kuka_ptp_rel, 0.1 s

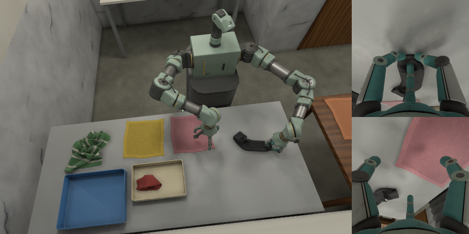R joints 117 23 -118 98 -91 84 41, 498 -103 919, 0 1 -100, -100 0 0, 135, tips 0 -75 147, 65 38 147, -66 38 147. L joints 90 44 -96 79 -112 97 22, 565 288 816, -3 -11 -99, 95 30 -6, 23, tips 0 19 146, 17 -10 146, -16 -10 147. Torso joints 263. Base. Camera 956 -269 2029, -48 0 -88, 9 99 -5

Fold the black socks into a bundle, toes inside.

R: GRIP(134.6)
L: PTP_REL {A1 -0.02, A2 -0.06, A3 0.03, A4 0.15, A5 -0.04, A6 -0.02, A7 0.22}
L: GRIP(14.7)
L: SET_thumb({thumb_x 0.0, thumb_y -1.4, thumb_z 0.0})
L: SET_index({index_x -2.1, index_y 1.2, index_z 0.9})
L: SET_middle({middle_x 1.3, middle_y 0.8, middle_z 0.0})
